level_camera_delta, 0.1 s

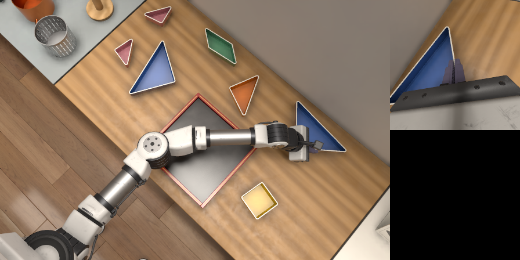R 398 1114 197, 72 69 -6, -8 -1 -100, 3. Base. Camera 1149, 0 97 23, 100 0 0

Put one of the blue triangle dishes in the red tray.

R498473501500499500497
